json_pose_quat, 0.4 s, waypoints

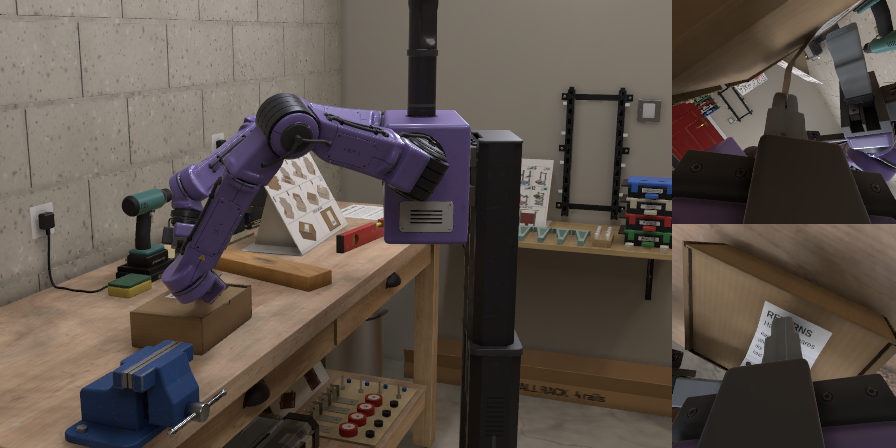R 561 130 978, 9 33 -94, 26 -92 -30, 0. L 482 175 1001, -1 -96 -28, 72 -20 67, 0. Base. Camera 140 1843 1487, 5 -98 -22, -100 -5 0
{"right": {"position": [0.561, 0.130, 0.978], "rotation": [0.160, -0.977, -0.124, -0.067], "gripper": 0.000}, "left": {"position": [0.482, 0.175, 1.001], "rotation": [0.552, 0.738, 0.310, -0.235], "gripper": 0.000}, "base": [0.000, 0.000, 0.000]}

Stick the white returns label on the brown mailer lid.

{"right": {"position": [0.561, 0.130, 0.963]}, "left": {"position": [0.480, 0.176, 1.005], "rotation": [0.551, 0.738, 0.310, -0.234], "gripper": 0.014}}
